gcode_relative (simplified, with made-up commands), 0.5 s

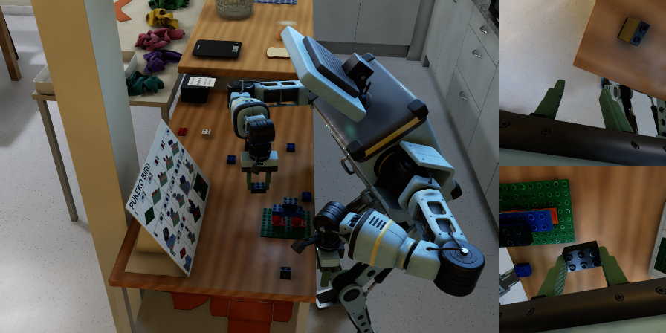R 437 -2 118, 1 -1 -100, 98 -22 1, 46. L 362 352 73, 0 1 -100, -23 -97 -1, 52. Base. Camera 829 1151 1164, -24 -75 -62, -96 29 1

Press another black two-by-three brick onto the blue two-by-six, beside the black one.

T1 G91 G1 X0.0 Y0.0 Z0.0 A0.0 B0.0 C0.0 S36.3
M100 (base) -22.7 45.3 -9.6
